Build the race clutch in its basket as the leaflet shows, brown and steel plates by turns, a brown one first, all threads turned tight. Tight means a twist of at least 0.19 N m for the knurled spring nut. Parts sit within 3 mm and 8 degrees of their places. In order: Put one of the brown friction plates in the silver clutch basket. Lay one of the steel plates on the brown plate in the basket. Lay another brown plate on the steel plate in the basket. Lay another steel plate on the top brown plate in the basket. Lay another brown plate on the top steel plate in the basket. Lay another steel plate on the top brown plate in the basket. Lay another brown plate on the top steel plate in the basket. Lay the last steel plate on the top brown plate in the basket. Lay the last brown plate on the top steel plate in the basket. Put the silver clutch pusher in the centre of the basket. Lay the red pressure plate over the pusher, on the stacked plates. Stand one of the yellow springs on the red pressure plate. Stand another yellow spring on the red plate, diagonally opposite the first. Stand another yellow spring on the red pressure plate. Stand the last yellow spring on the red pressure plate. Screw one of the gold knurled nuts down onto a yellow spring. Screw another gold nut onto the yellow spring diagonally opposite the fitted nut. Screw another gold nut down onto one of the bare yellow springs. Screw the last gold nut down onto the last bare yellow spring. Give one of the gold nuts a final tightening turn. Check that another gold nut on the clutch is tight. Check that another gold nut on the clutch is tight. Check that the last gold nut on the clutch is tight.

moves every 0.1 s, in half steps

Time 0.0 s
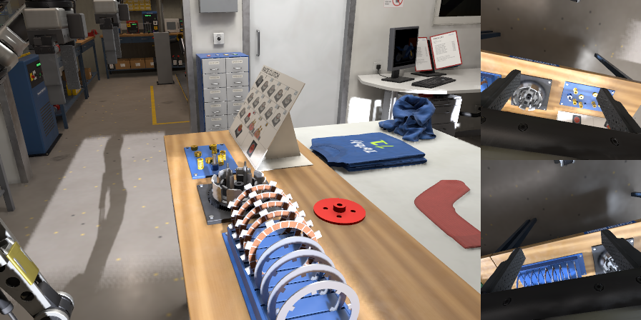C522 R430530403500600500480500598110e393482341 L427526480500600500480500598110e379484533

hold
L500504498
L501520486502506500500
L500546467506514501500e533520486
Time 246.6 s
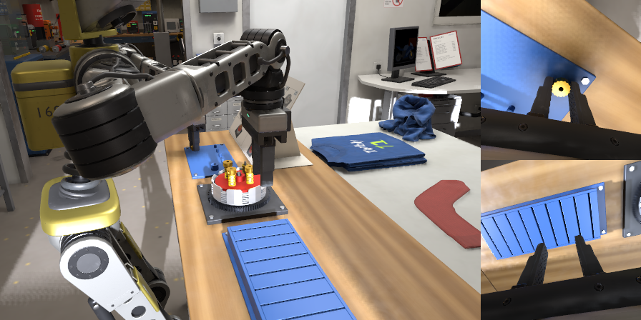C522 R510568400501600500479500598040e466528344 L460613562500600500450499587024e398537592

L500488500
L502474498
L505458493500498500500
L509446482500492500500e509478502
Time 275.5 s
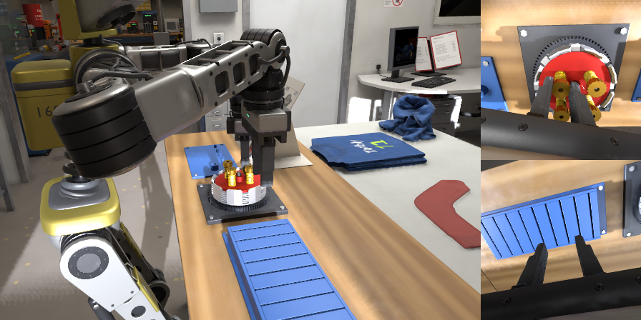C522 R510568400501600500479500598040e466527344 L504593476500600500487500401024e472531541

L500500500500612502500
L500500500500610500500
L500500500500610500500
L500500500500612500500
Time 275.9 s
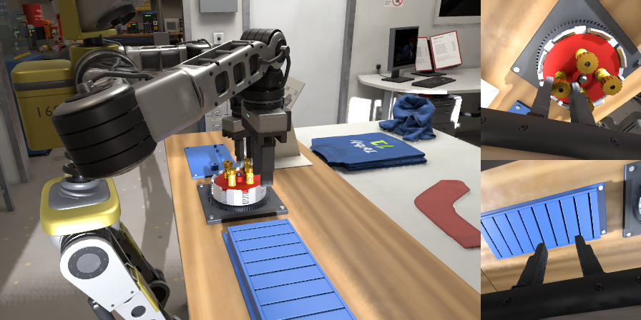C522 R510568400501600500479500598040e466527344 L504593476500600500418500443024e472532541

L500500500500612500500
L500500500500612502500
L500500500500610502500
L500500500500610502500
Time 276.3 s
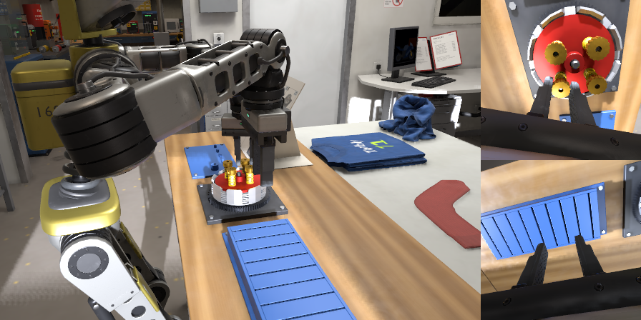C522 R510568400501600500479500598040e466527344 L504593476500600501403500523024e472532541

L500500500500612502500
L500500500500612502500
L500500500500612502500
L500500500500612502500
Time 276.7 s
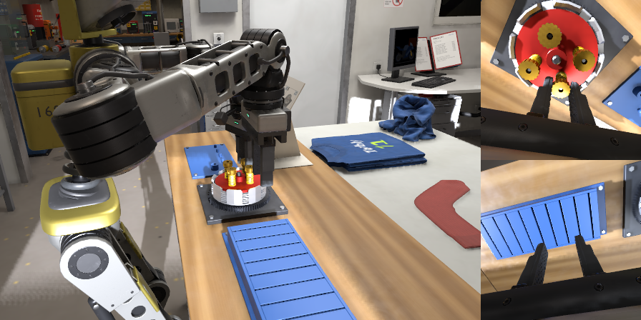C522 R510568400501600500479500598040e466527344 L504593476500600500452500588024e472532541

L500500500500610502500
L500500500500610502500
L500500500500612500500
L500500500500614500500
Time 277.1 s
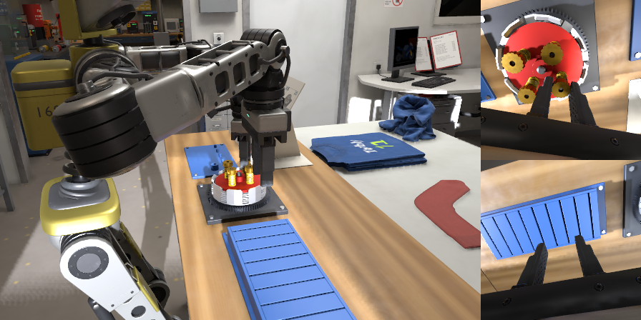C522 R510568400501600500479500598040e466527344 L504593476500600500532500595024e472532541

L500500500500606500500
L500500500500566500500
L500500500500524500500
L500500500500506500500
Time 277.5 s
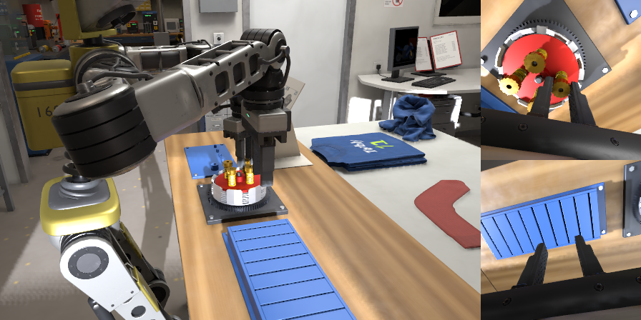C522 R510568400501600500479500598040e466527344 L504593476500600500566500575024e472532541

hold
L500500500500502500510
hold
hold
hold
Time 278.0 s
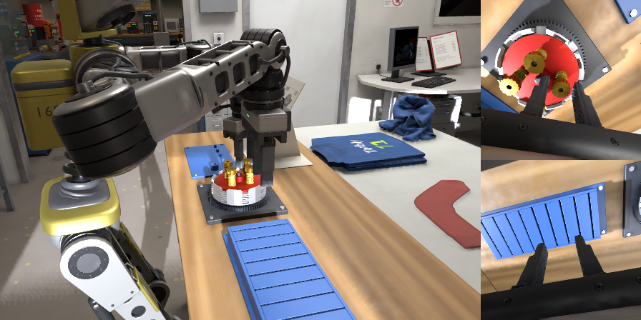C522 R510568400501600500479500598040e466527344 L504593476500600500566500575034e472532541

L500500500500494500500
L500500500500454500500
L500500500500412500500
L500500500500392500500
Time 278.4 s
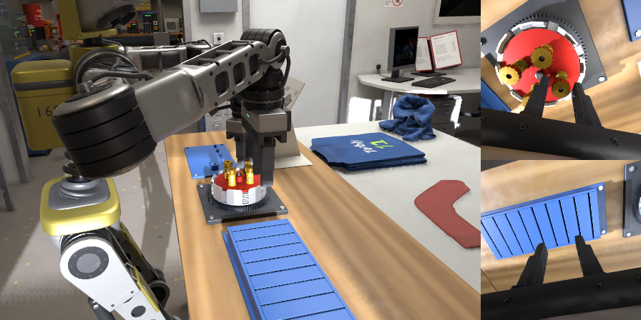C522 R510568400501600500479500598040e466527344 L504593476500600500538500593034e472532541

L500500500500390500500
L500500500500390500500
L500500500500388500500
L500500500500388500500
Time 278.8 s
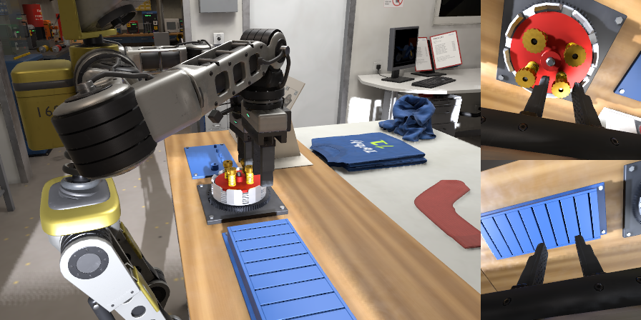C522 R510568400501600500479500598040e466527344 L504593476500600500457500590034e472532541

L500500500500396500500
L500492500500434500500
L500484500500472500500
L501472496500488500500
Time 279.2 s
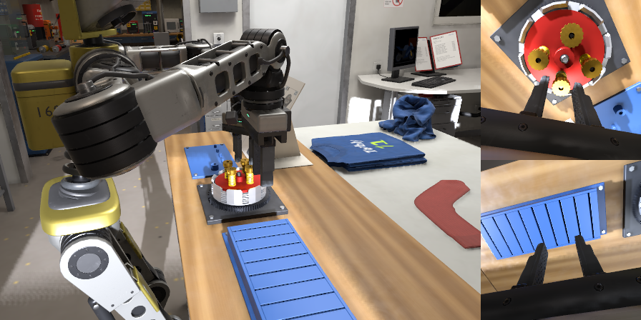C522 R510568400501600500479500598040e466527344 L504591476500600500418500557034e472531541

L502466489500490500500
L505470475502488500500
L508482460500486500500
L509500455500486500500
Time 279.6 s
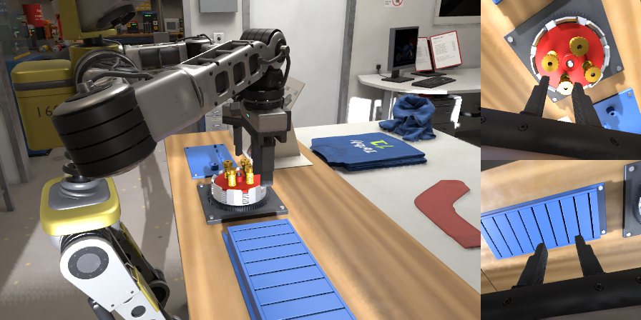C522 R510568400501600500479500598040e466527344 L505585471500600500413500549034e473528536

L509514462500486500500
L505528476500486500500
L504534489500486498500
L501528496500490498500
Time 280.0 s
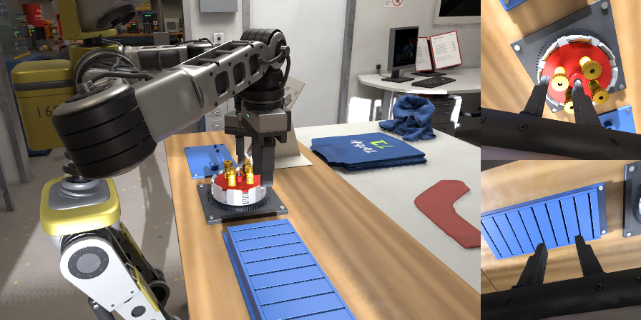C522 R510568400501600500479500598040e466527344 L506590465500600500408500539034e475531530

L500520498500494500500
L500510500
hold
hold
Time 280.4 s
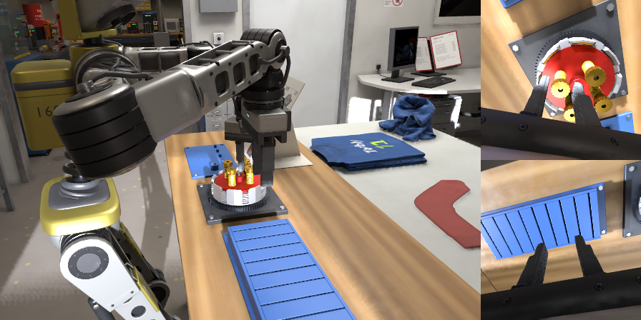C522 R510568400501600500479500598040e466527344 L506593465500600500407500537034e475532529

L500500500500500500466
hold
hold
hold
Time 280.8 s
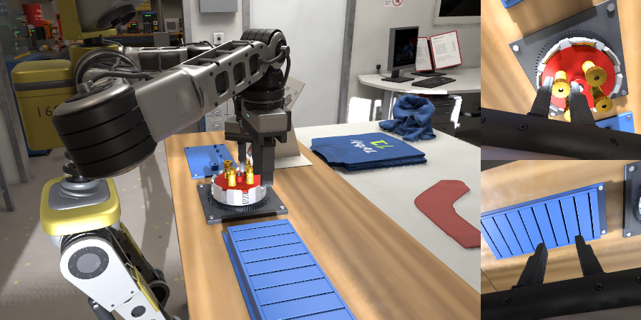C522 R510568400501600500479500598040e466527344 L506593465500600500407500537023e475532529

L500500500500526500500
L500500500500570500500
L500500500500600500500
L500500500500610500500
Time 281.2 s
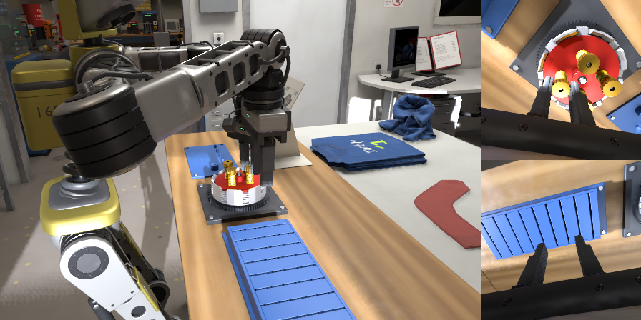C522 R510568400501600500479500598040e466527344 L506593465500600500439500579024e475532529

L498500500500612502500
L498500500500612502500
L498500500500614500500
L500500502500614500500
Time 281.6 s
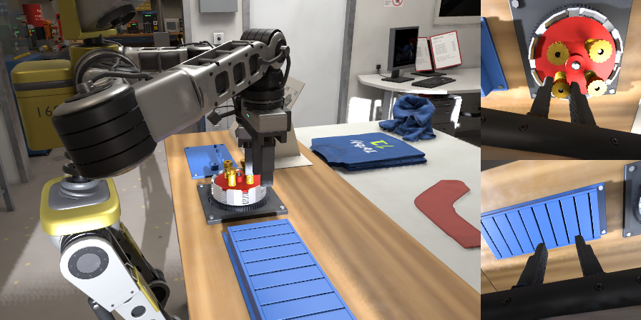C522 R510568400501600500479500598040e466527344 L506593465500600500518500598024e475532530

L500500502500614500500
L500500502500612500500
L500500500500588500500
L500500500502544500500
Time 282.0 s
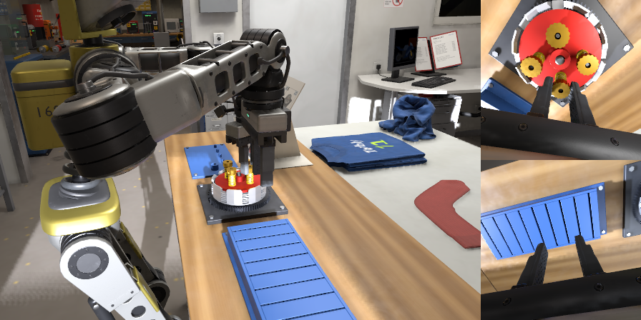C522 R510568400501600500479500598040e466527344 L506593465500600500576500565024e475532530

hold
hold
L500500500500502500511
hold
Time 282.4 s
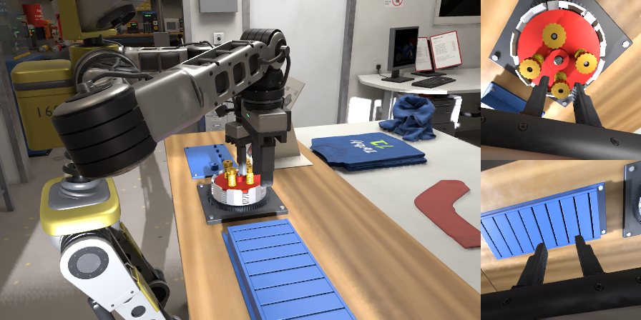C522 R510568400501600500479500598040e466527344 L506593465500600501578500563034e475532529

hold
hold
L500500500500492500500
L500500500500454500500
L500500500500412500500
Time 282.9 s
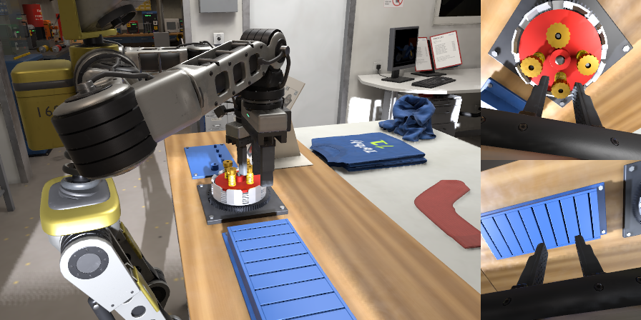C522 R510568400501600500479500598040e466527344 L506593465500600501568500573034e475532529

L500500500500392500500
L500500500500390500500
L502500500500390498500
L502498500500396498500
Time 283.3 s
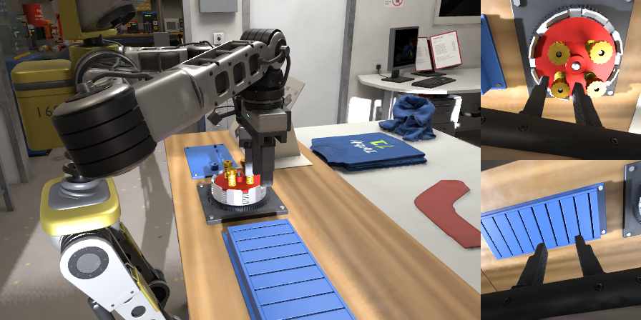C522 R510568400501600500479500598040e466527344 L506593465500600500494500600034e475532529

L500492500500432500500
L498484500500472500500
L496474503500490500500
L491468506500492500500
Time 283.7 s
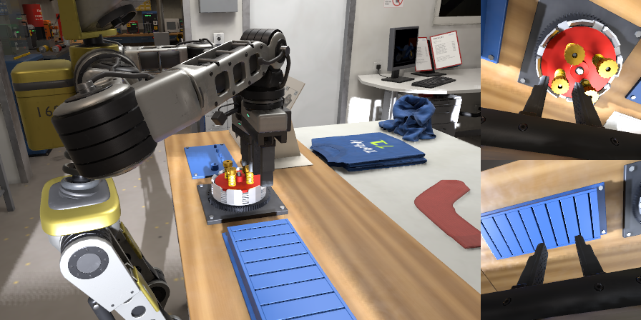C522 R510568400501600500479500598040e466527344 L506590465500600500462500592034e475530530

L480470512500490500500
L469478518500488500500
L458490527500488500500
L453500530500488502500
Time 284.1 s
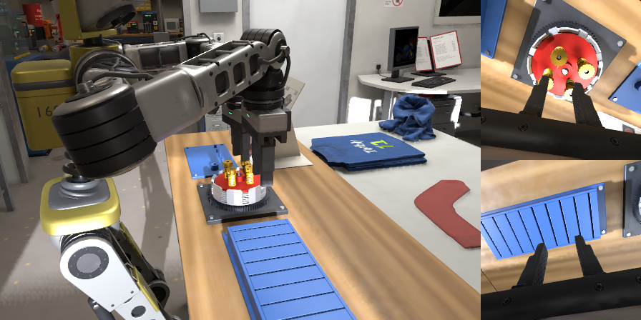C522 R510568400501600501479500598040e466527344 L499585469500600500454500589034e473527536

L458510527500486502500
L469520520500486500500
L482528512500488500500
L491532506500490500500
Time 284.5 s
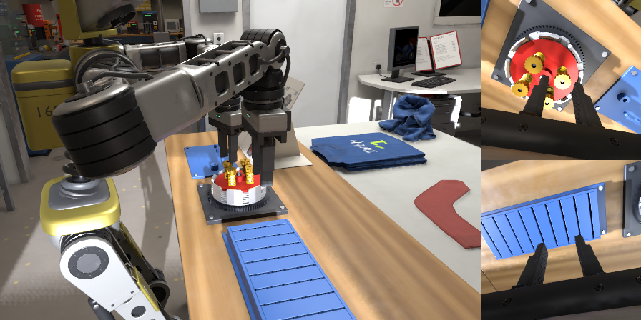C522 R510568400501600501479500598040e466527344 L493589474500600500445500584034e471529542

L496528503500492502500
L500518500
L502508498500498500500
hold
